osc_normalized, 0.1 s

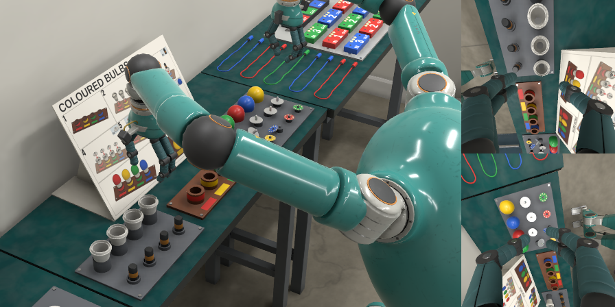R 513 -361 199, 1 1 -100, -97 23 -1, 25, tips 0 -22 144, 12 20 145, -12 20 145. L 587 197 159, -1 0 -100, 99 -17 -1, 68, tips 0 43 145, 12 -42 147, -12 -42 147. Base. Camera -173 1337 1143, 36 -74 -57, -89 -45 2

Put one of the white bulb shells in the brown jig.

[0.067, -0.085, -0.089, 0.005, -0.005, 0.099, 0.45, 0.000, 0.000, 0.000, 0.000, 0.000, 0.000, 0.000, 0.000, 0.000, 0.016, -0.006, -0.096, 0.001, 0.002, 0.067, -0.08, 0.000, 0.000, 0.000, 0.000, 0.000, 0.000, 0.000, 0.000, 0.000, 0.000, 0.000, 0.000]
